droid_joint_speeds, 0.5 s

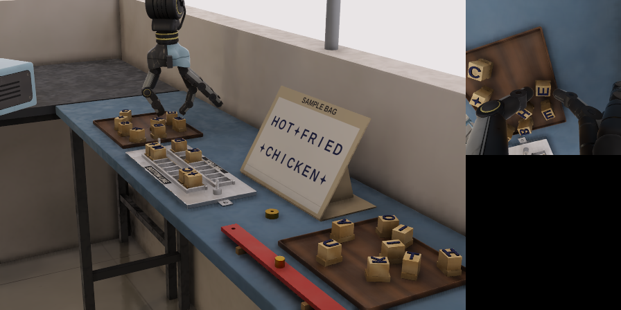R joints 7 50 11 96 -18 34 66, 770 3 52, 2 -3 -100, 62 -78 3, 38, tips 0 -32 176, 30 125 157, 0 30 178, -30 125 157. Torso joints 556. Camera -701 -1039 535, 82 47 -33, 50 -87 0

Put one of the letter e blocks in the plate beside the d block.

[-0.01, 0.04, -0.01, -0.01, 0.00, -0.03, 0.00, 0.83, 0.000, 0.016, 0.000, 0.000, 0.000, 0.000, 0.000, -0.012, 0.000, 0.000, 0.000, 0.000, 0.000]
